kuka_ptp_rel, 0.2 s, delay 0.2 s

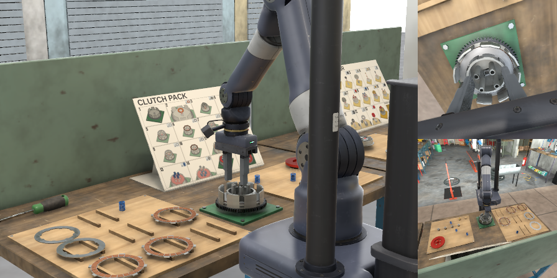R joints 7 28 107 0 45 75, 421 -45 955, 0 1 -100, 99 12 0, 46. Torso joints 546. Base. Camera -747 916 1422, 78 -58 -23, -60 -80 -2

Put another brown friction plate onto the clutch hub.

PTP_REL {A1 -6.08, A2 1.38, A3 -2.48, A4 -0.01, A5 1.06, A6 6.10}
GRIP(53.4)
